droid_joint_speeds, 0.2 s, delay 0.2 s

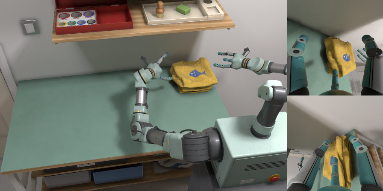R joints 94 39 -115 80 -25 -6 -50, 754 -159 941, 78 53 -32, -29 -14 -95, 71, tips 0 -25 157, 44 28 156, -46 26 156. L joints 47 27 -16 81 -132 68 -53, 725 203 936, 72 -59 -36, 21 -31 93, 142, tips 0 82 147, 71 -41 147, -71 -41 146. Torso joints 283. Base. Camera -551 503 1993, 70 -11 -70, -14 -99 1

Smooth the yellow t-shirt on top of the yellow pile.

[0.00, 0.00, 0.00, 0.00, 0.00, 0.00, 0.00, 0.00, 0.000, -0.008, -0.005, 0.000, 0.000, 0.000, 0.000, 0.000, 0.000, 0.00, 0.00, 0.00, 0.00, 0.00, 0.00, 0.00, 0.00, 0.000, 0.000, 0.000, 0.000, 0.000, 0.000, 0.000, 0.000, 0.000, 0.000, 0.000, 0.000, 0.00]
